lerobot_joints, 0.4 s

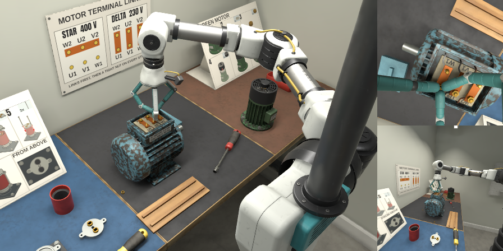R joints 98 35 -88 79 -87 95 138, 602 -128 186, 0 0 -100, 6 100 0, 4, tips 0 -8 166, 8 5 167, -7 4 167. Torso joints 330. Base. Camera -134 443 947, 54 -54 -65, -67 -74 5
{"j1.pos": 97.7, "j2.pos": 35.0, "j3.pos": -88.1, "j4.pos": 79.0, "j5.pos": -87.3, "j6.pos": 95.1, "j7.pos": 137.9, "grip.pos": 2, "thumb_x.pos": 0.0, "thumb_y.pos": -7.6, "thumb_z.pos": 165.8, "index_x.pos": 7.8, "index_y.pos": 4.8, "index_z.pos": 166.6, "middle_x.pos": -7.0, "middle_y.pos": 4.1, "middle_z.pos": 167.0, "t1.pos": 330.3, "forward.pos": 0.0, "left.pos": 0.0, "turn_left.pos": 0.0}

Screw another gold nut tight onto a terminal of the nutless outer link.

{"j1.pos": 97.6, "j2.pos": 35.1, "j3.pos": -87.9, "j4.pos": 79.3, "j5.pos": -87.5, "j6.pos": 95.3, "j7.pos": 79.2, "grip.pos": 5, "thumb_x.pos": 0.0, "thumb_y.pos": -10.7, "thumb_z.pos": 165.6, "index_x.pos": 10.1, "index_y.pos": 6.0, "index_z.pos": 166.8, "middle_x.pos": -9.0, "middle_y.pos": 5.0, "middle_z.pos": 167.1, "t1.pos": 330.9, "forward.pos": 0.0, "left.pos": 0.1, "turn_left.pos": 0.0}
